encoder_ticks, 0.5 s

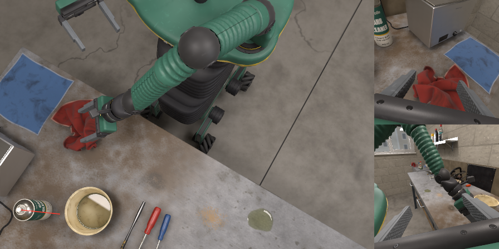R joints 66 21 17 142 58 82 8, 333 -171 1214, 37 90 -21, 92 -33 19, 110. L joints -7 46 21 108 147 17 1, 568 -117 1034, 48 -55 -68, -76 -65 -1, 90. Torso joints 773. Camera 623 324 2240, -19 -13 -97, -53 85 0
2797,2282,2237,3659,2704,2982,2137,110,1969,2575,2284,3282,3725,2238,2056,90,773

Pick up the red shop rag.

2797,2280,2238,3660,2705,2983,2136,110,1828,2687,2185,3141,3683,2210,2178,90,773
